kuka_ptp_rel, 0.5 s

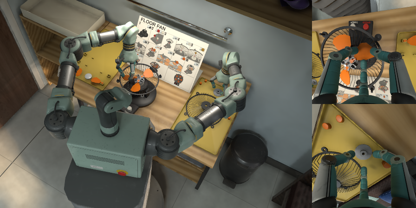R joints 95 48 -110 58 -106 93 -99, 585 -457 830, 0 0 -100, -17 -99 0, 50, tips 0 -33 147, 29 16 146, -28 16 147. L joints 97 15 -92 76 -106 123 117, 479 44 941, -37 -4 -93, -12 99 1, 33, tips 0 26 147, 23 -11 148, -19 -12 147. Torso joints 288. Base. Camera -461 -213 2167, 54 6 -84, 18 -98 5

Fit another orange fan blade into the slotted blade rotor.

R: GRIP(50.2)
L: PTP_REL {A1 -2.16, A2 2.59, A3 2.55, A4 3.23, A5 0.06, A6 -3.50, A7 1.51}
L: GRIP(18.1)
